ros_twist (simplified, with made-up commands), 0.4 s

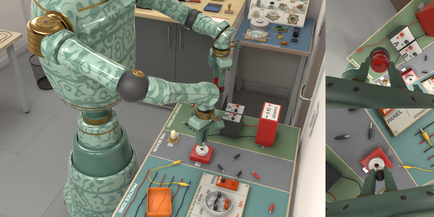R 490 -4 89, 0 0 -100, -26 -97 0, 19. L 438 246 189, 0 1 -100, 72 -69 0, 40. Base. Camera 881 -987 1046, -39 69 -61, 87 49 0

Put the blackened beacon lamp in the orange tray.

right_twist: {linear: {x: -0.018, y: -0.203, z: 0.003}, angular: {x: -0.01, y: 0.00, z: 0.07}}
right_gripper: {position: 0.000}
left_twist: {linear: {x: 0.000, y: 0.000, z: 0.000}, angular: {x: 0.00, y: 0.00, z: 0.00}}
left_gripper: {position: 0.036}
cmd_vel: {linear: {x: 0.000, y: 0.000}, angular: {z: 0.000}}
